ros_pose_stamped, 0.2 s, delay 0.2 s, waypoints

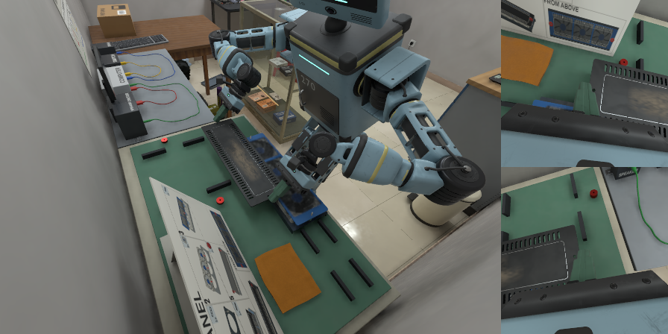R 513 -101 950, 66 -3 -75, -2 -100 2, 0. L 516 325 951, 66 2 -75, 1 -100 -2, 0. Base. Camera 788 614 1515, -36 -56 -75, -87 48 5
right_pose: {position: {x: 0.5131, y: -0.1011, z: 0.9498}, orientation: {x: 0.937, y: -0.004, z: 0.350, w: 0.012}}
right_gripper: {position: 0.0000}
left_pose: {position: {x: 0.5159, y: 0.3255, z: 0.9512}, orientation: {x: -0.936, y: 0.000, z: -0.351, w: 0.011}}
left_gripper: {position: 0.0000}
base: {forward: 0.0000, left: 0.0000, turn_left: 0.000}

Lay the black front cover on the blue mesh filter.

right_pose: {position: {x: 0.4495, y: -0.0279, z: 0.9513}, orientation: {x: 0.938, y: 0.001, z: 0.347, w: 0.000}}
right_gripper: {position: 0.0005}
left_pose: {position: {x: 0.4538, y: 0.3869, z: 0.9512}, orientation: {x: -0.937, y: 0.005, z: -0.350, w: 0.007}}
left_gripper: {position: 0.0001}
base: {forward: -0.0001, left: 0.0003, turn_left: 0.000}
